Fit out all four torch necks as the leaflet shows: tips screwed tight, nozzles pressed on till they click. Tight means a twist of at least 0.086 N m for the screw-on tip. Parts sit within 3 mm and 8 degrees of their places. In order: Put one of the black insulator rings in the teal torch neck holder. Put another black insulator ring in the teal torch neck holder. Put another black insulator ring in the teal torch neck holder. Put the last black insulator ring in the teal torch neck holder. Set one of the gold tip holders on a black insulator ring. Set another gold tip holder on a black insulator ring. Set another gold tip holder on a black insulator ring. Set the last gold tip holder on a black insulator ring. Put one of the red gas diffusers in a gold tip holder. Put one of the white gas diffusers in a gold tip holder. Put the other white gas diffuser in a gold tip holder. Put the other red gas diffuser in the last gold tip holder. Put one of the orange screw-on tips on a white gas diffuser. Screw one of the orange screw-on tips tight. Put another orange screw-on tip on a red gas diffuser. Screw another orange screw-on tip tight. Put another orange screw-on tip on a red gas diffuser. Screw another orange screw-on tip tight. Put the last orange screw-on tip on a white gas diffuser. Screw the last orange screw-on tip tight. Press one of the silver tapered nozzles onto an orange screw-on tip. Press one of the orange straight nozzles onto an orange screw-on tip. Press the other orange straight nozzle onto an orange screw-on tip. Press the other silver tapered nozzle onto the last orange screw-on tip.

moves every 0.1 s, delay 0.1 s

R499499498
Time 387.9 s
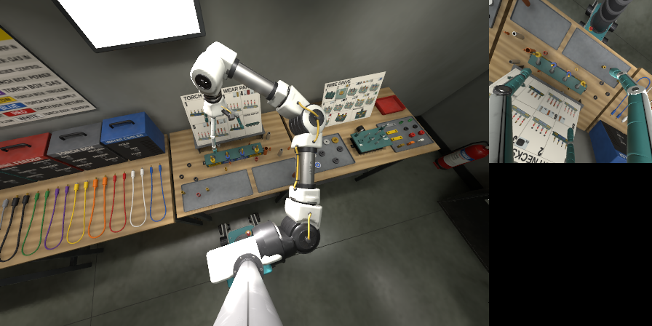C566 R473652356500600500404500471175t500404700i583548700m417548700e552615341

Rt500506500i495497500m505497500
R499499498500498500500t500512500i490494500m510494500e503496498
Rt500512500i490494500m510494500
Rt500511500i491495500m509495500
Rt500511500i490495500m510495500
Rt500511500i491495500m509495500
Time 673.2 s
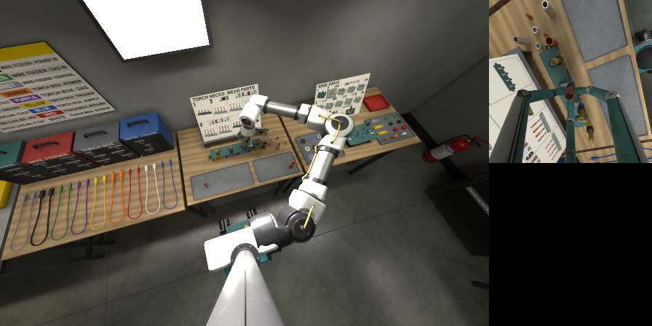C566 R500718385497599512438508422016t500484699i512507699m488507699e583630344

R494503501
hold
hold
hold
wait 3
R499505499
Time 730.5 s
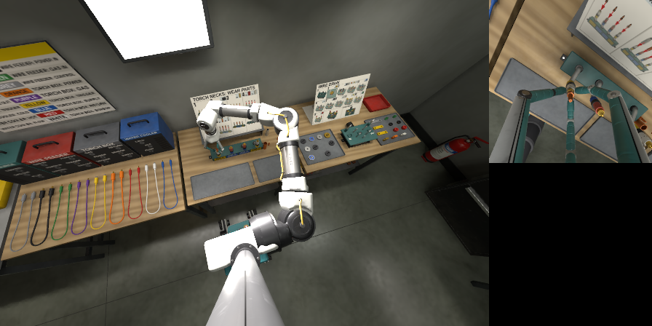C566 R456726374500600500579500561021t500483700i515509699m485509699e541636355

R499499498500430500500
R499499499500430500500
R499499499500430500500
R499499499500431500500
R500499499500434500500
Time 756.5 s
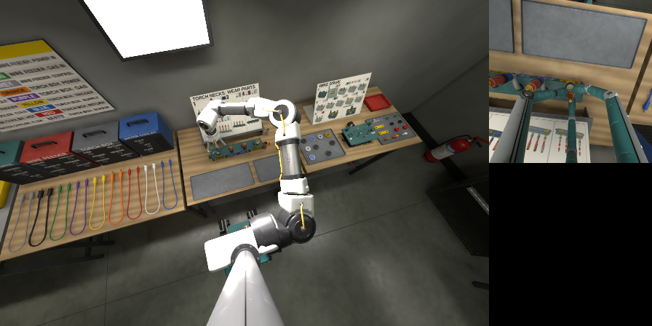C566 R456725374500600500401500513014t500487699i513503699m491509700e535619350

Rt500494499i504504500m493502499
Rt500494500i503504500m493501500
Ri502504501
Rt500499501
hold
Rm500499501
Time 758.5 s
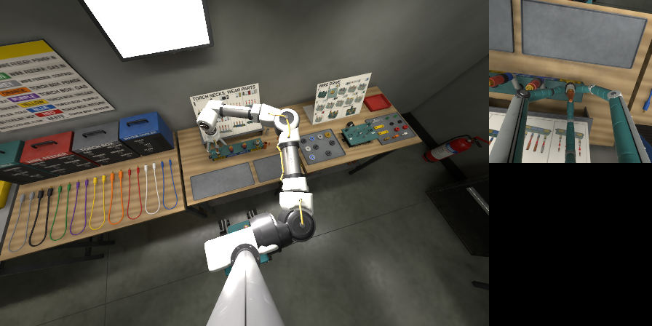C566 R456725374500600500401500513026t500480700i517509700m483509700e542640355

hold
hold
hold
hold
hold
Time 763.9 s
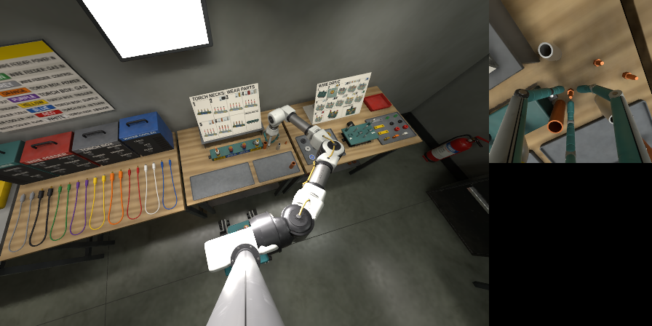C566 R544763407500600500571500429030t500478700i519511700m482511700e596669337

R499503499t500505500i495497500m505497500
Rt500505500i495497500m505497500
Rt500505500i495497500m505497500
Rt500505500i495497500m505497500
Rt500505500i495497500m505497500
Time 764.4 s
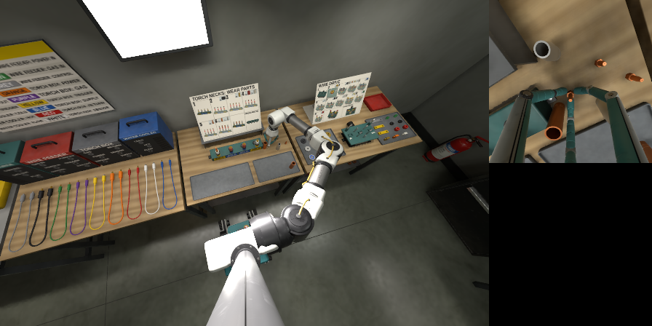C566 R544765407500600500571500429012t500488700i511506700m490506700e596670337

Rt500502499i497498499m503498499
Rt500505497i492495496m508495496
R500497496t500509496i487492494m513492494
R501490492t500511496i485492493m515491493
R503480486m514492494
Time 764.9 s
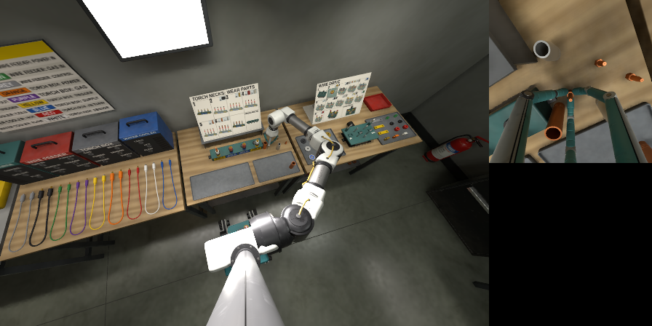C566 R544765406500600500571500430009t500489699i509505700m491505700e597669336

R505470480i486493494
R506464475
R506461473
R505458470499496500500
R504453467499488500500
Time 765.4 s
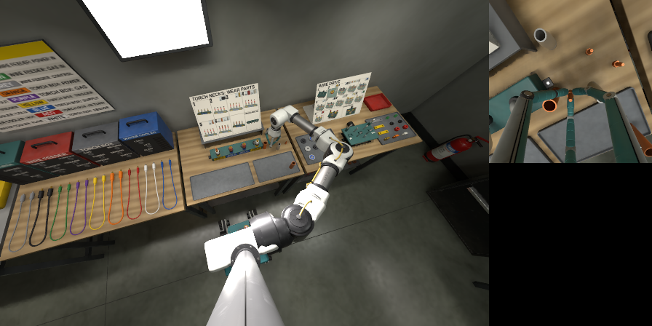C566 R546752398500600501571501430009t500489699i509505699m491505699e605663330

R495450465499474500500
R482450466500458499500
R469455470500446499500e497486504
R460462476500440499500e491488510
R457469481499438500500
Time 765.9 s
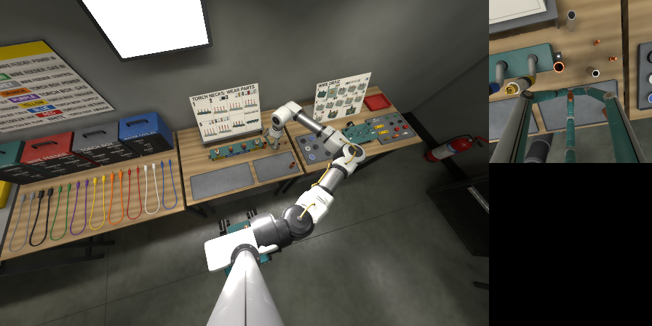C566 R540733385500600501596500472009t500489699i509505699m491505699e608657328

R455474484499437500500
R455478487499437500500
R455481488500436500500
R455483490500436500500
R455485491500436500500e472494520
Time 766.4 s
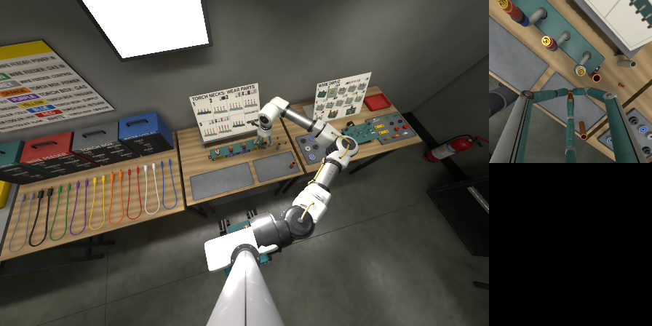C566 R522723379500600500580500559009t500489699i509505699m491505699e598655337

R454486492500437500500
R453488493500437500500
R451489494500437500500
R449490495500436500500
R446492497500437500500
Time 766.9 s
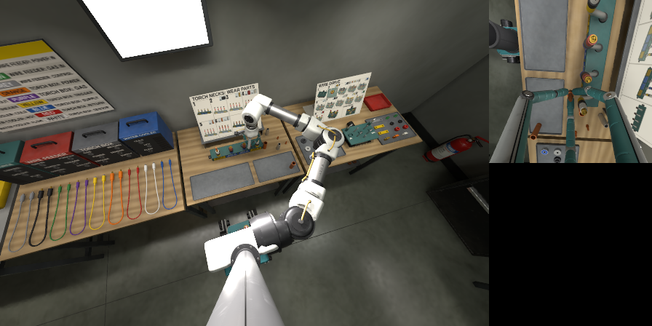C566 R503718377500600500501500600008t500489699i509505699m491505699e583653346

R443494499500439500500
R445498501500446500500
R451503503501455501500
R462506504501467501500
R476508505501478501500
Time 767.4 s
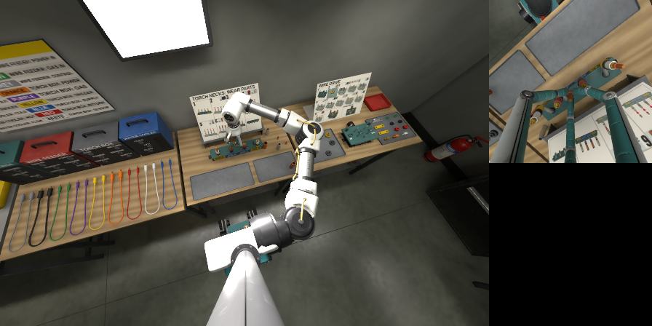C566 R482717378500600499429500571008t500489699i509505699m491505699e565653353

R487507505500488500500
R495504503500494500500
hold
R499499499
hold
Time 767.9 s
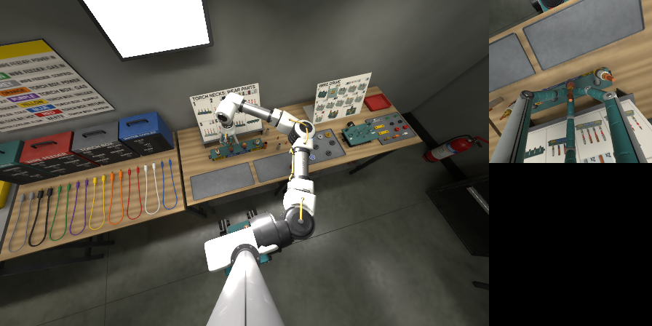C566 R477720380500600499419500559008t500489699i509505699m491505699e562654354

hold
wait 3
R500502498501500501500
R500506498502500501500t500510497m514491494
R500508498502500501500
R499508499
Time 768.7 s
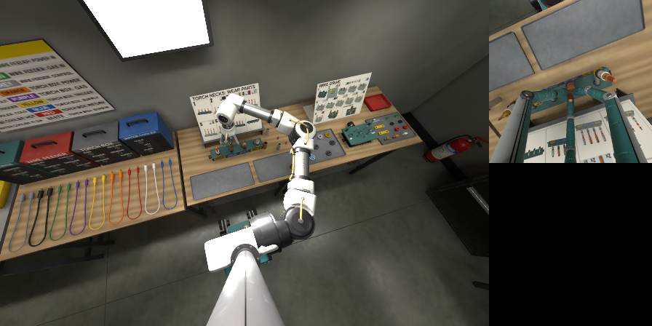C566 R477722380499600501419498559008t500489699i509505699m491505699e563655354

R499507499
R499506499
hold
R499501499
hold
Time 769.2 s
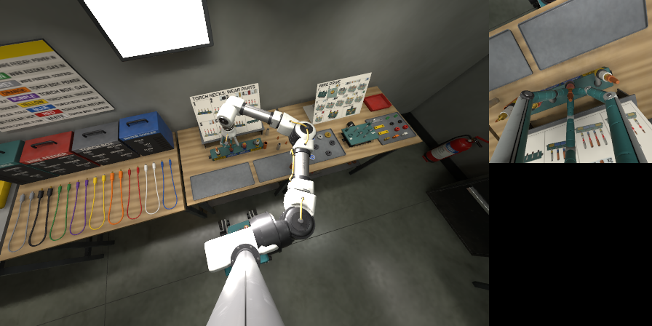C566 R477724380499600501419498559011t500488699i511505700m491506700e563656354

hold
R499500499t500505498i493496497m507496497
R499499499t500501500i500500501m501500500
Rt500499500i501501500m499500500
Rt500499500i501501500m499501500
R499500498499500499500t500498500i501501500m498501500
Rt500497500i502501500m498501500
R499500498499500498500t500494500i505503500m494503500
Rt500496500m495503500
hold
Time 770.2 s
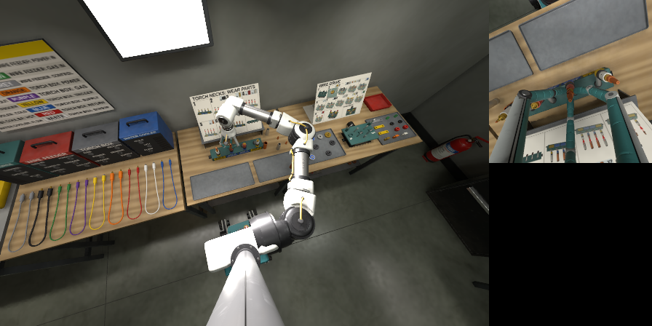C566 R477724380500600500419500559023t500481699i515509700m485509700e562656354

R500498499500500500500
Ri501501500
hold
Rt500501500i497499499m502499499
R499499498500498500500t500505498i491495497m508496497
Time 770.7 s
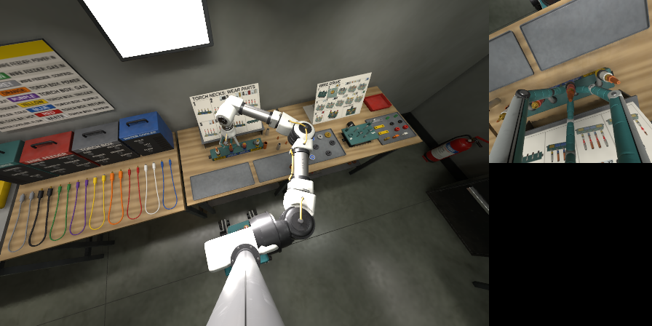C566 R477724380500600500419500559024t500481699i516509699m484509699e562656354

R499499498500497500500t500504500i496498500m504498500
R499499498500495500500i498499501m502499501
Rt500502501i499499501m501499501
Rt500504500i497498500m503498500
Rt500504500i496498500m504498500
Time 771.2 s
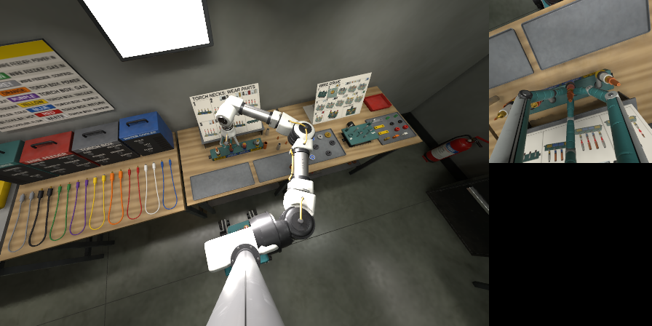C566 R477724379500600500417500555012t500488699i510506699m489506699e562656354

Rt500504500i501500500m499500500
Rt500502499i496497498m504497498
Rt500506498i490494496m510494496
R499499499500502500500t500509496i486492494m515492494
R500499499500515500500e500499500
R500499499500532500500m513493495
R500499499500549500500t500509497
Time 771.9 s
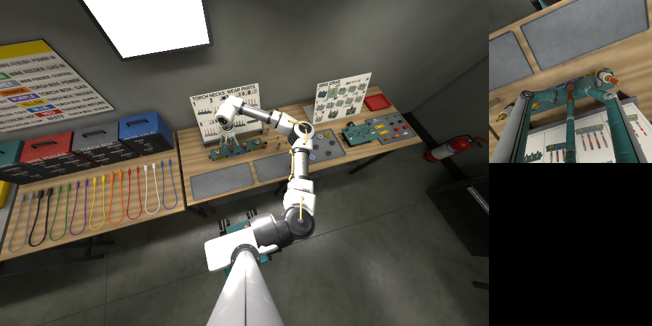C566 R477724380500600500430500572009t500489699i509504699m491506699e562656354

R499499499500560500500t500507498i489495496m510493496
R499499499500566500500t500505498i490497497m508494497
R499499498500569500500t500506498
R499499498500570500500t500508498i488496496m510493496
R499499498500570500500t500509497i487495495m511492495
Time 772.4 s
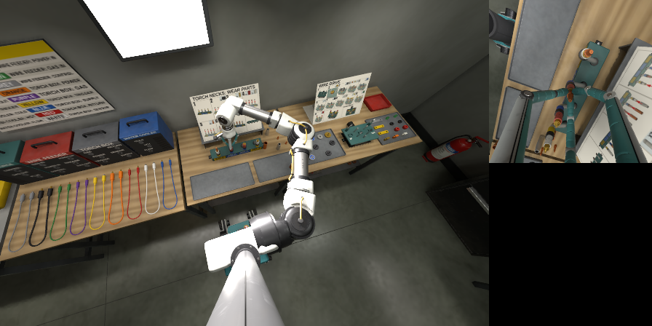C566 R477724380500600500518500598009t500489699i509505699m491506699e562657354

R499499499500570500500i486494495m512491495e501499500
R499499499500569499500
R499499499500569499500
R499499498500569500500
R500499498500570500500
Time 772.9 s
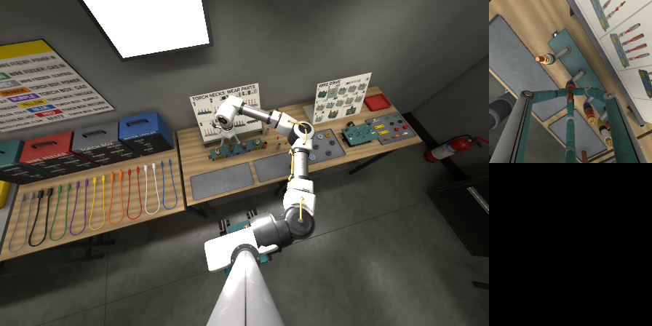C566 R477724380500600500589500546009t500489698i509505699m490506699e561656354

R500499498500570500500
R499499498500570500500
R499499498500570500500
R499499498500570500500
R499499498500569500500
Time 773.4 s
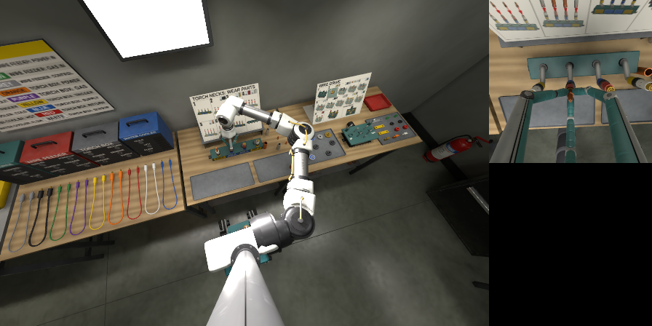C566 R477724380499600500581500441009t500489698i509505699m491506699e562658354

R499499499500569499500
R499499499500569499500
R499499499500570499500
R499499499500570500500
R499499499500570500500
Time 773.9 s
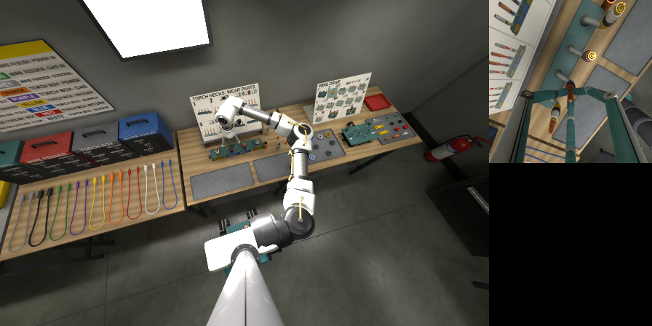C566 R477724380500600500494500400009t500489698i509505699m491506699e561659354

R499499499500570500500e503500499
R499499499500570500500
R499499499500570500500
R499499499500569500500
R499499499500568499500
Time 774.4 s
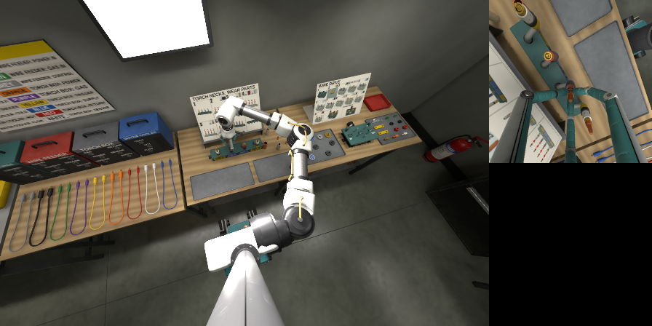C566 R477725380500600500412500452009t500489698i509505699m491506699e561660354

R499499499500563499500
R499499499500554500500t500506498i489496496m509494496
R499499499500537500500t500502499i496499499m503498499
R500499499500521500500t500499500i500501500m499500500
R499499499500509500500t500499500i501501500m499501500
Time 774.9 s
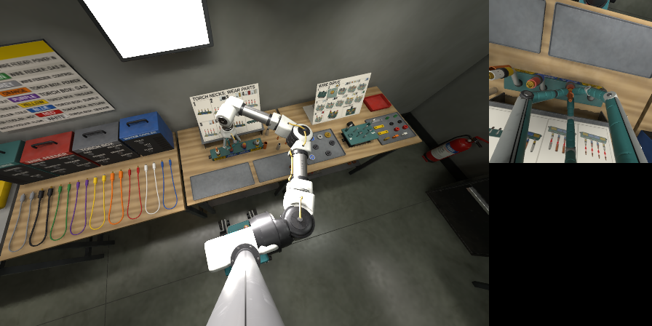C566 R477725380500600500400500510011t500488699i510505699m490506699e561661354

Rt500499500i501501500m498501500
Rt500498500i502501500m498501500
Rt500498500i502501500m498501500
Ri502501500m498501500
Rt500499500i502502500m498501500
R500499498500492500500t500499500
R500499498500477500500m499500500
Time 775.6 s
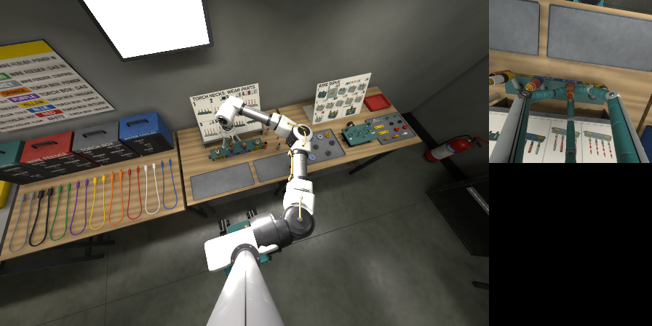C566 R477725380500600500401500512019t500485699i514508700m486508699e561661354

R500499498501460500500t500499501
R499498499501446500500
R499498499501438500500
R499499499500434499500
R499499499500433499500
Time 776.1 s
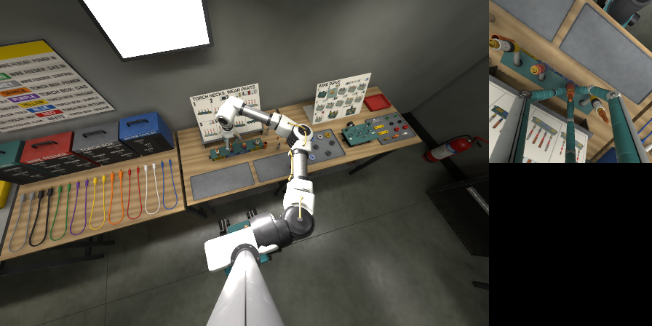C566 R477725380500600500419500442020t500483700i515509700m486508699e561660354

R499499498500432500500
R499499498500432500500
R500499498500432500500
R500499499500432500500
R499498499500432500500
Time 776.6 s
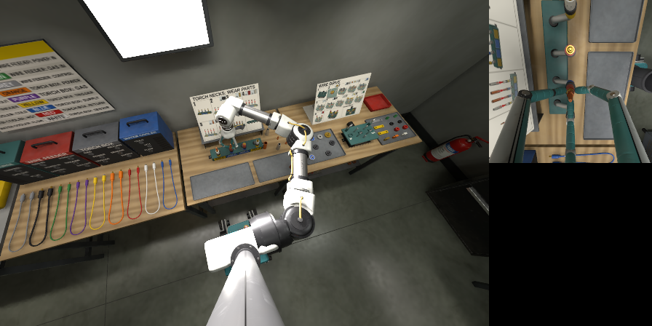C566 R477725380500600500504500400020t500483700i515509700m486508699e561659354

R499498499500432500500
R499498498500432500500
R499499498500432500500
R500499499500432500500
R500499499500432501500
